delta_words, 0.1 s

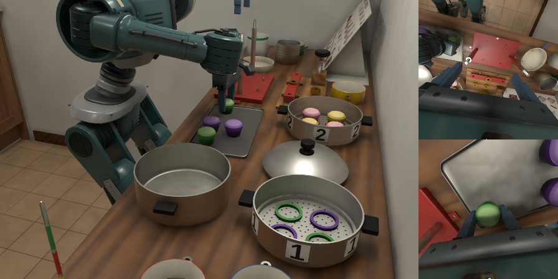R 56 520 1154, 0 100 1, -46 1 -89, 52. L 109 254 1336, 0 100 0, 32 0 95, 110. Base. Camera 552, 0 49 87, 100 0 0

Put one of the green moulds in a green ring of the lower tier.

R right 1 up 8 near 3 close 2 L right 0 B500500500
